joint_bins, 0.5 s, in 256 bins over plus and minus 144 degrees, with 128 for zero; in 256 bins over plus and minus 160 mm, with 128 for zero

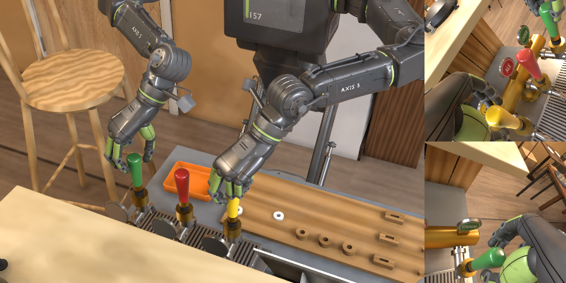R joints 99 16 -100 73 63 -87 94, 627 -107 250, 0 1 -100, 81 -59 0, 34, tips 15 22 124, 24 71 125, 7 72 125, -10 40 66, -22 39 59. L joints 97 32 -97 75 91 -52 9, 626 112 250, -1 -1 -100, -82 58 0, 34, tips 15 -22 124, 24 -71 126, 6 -72 125, -10 -40 66, -21 -39 59. Torso joints 425. Base. Camera 1284 385 985, -69 -33 -65, -42 91 -2

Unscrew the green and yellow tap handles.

128 118 126 112 132 117 142 52 129 138 126 127 123 127 127 122 126 128 127 126 129 128 127 123 124 137 114 143 117 90 24 129 120 128 128 135 128 128 133 128 128 128 128 128 128 128 128 128 128 128
